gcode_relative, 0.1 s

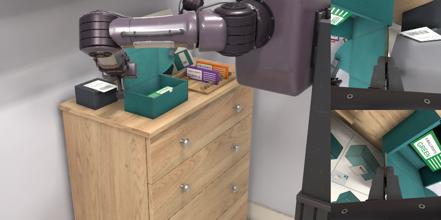R 636 -279 1118, 25 36 -90, -82 57 0, 2. L 629 8 1110, 53 -70 -47, 80 60 0, 2. Base. Camera -451 1144 1647, 57 -72 -40, -79 -61 -2

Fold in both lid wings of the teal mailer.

T1 G91 G1 X-3.9 Y3.0 Z0.2 A0.0 B0.0 C-5.0 S3.6
T2 G91 G1 X-3.5 Y-3.5 Z-0.8 A0.0 B0.0 C5.2 S3.5
